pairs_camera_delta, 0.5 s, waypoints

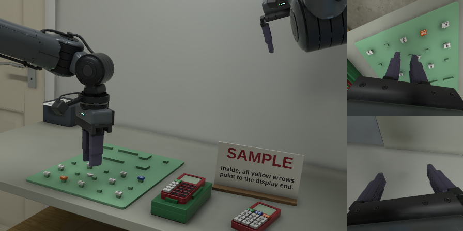R 304 -190 1048, 32 87 37, -92 19 34, 94. L -190 99 945, -8 97 23, -58 -23 78, 24. Base. Camera 406, 8 -97 -24

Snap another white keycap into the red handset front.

R: position x=+0 y=+0 z=+0 rotation rx=+0.0 ry=+0.0 rz=-0.1 | L: position x=-105 y=+1 z=+24 rotation rx=+2.6 ry=-29.2 rz=-6.9 | base forward=+0 left=+0 turn_left=+0.0
